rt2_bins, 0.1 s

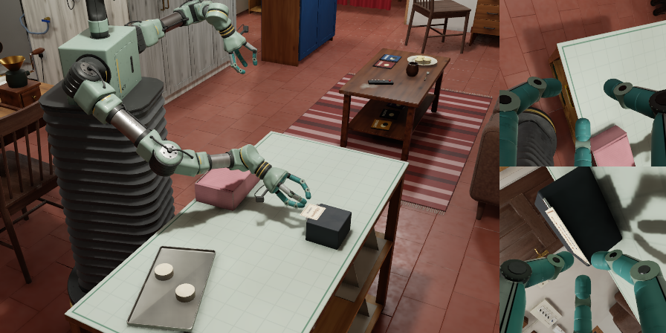R 766 -227 89, 85 -28 -44, 6 89 -45, 22, tips 0 -19 146, 16 10 147, -16 10 147. L 475 344 335, 45 14 -88, 89 -4 45, 50, tips 0 33 146, 29 -16 147, -29 -17 147. Base. Camera 875 -1741 1097, -16 85 -50, 98 18 -1

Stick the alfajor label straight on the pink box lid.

0 132 127 127 128 128 128 215 128 128 128 128 128 128 128 128 128 128 128 128 128 128 128 164 128 128 128 128 128 128 128 128 128 128 128 128
